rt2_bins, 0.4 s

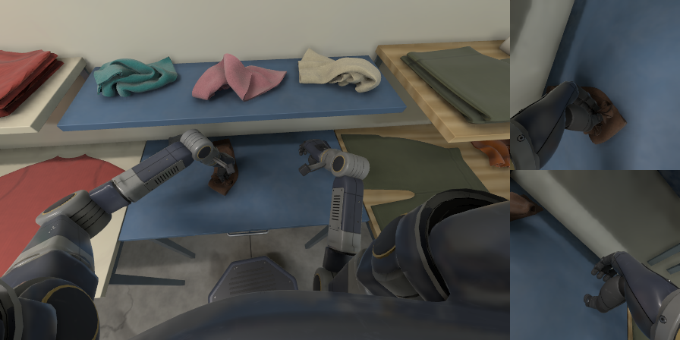R 468 -268 883, 21 1 -98, 98 7 21, 42, tips 15 18 124, 21 75 125, 4 75 125, -13 76 122, -28 77 109. L 469 45 832, -21 22 -95, -65 69 31, 0, tips 16 -41 124, 18 -58 124, 2 -50 127, -12 -48 122, -28 -85 110. Base. Head -10 58. Camera 101 -12 1463, 52 -9 -85, -17 -99 0

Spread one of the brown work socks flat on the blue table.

0 128 128 128 128 128 128 143 128 128 128 128 128 128 128 128 128 128 128 128 128 128 128 130 126 128 123 122 128 255 125 161 143 128 108 134 127 105 133 128 114 128 128 133 128 128 128 128 128 128
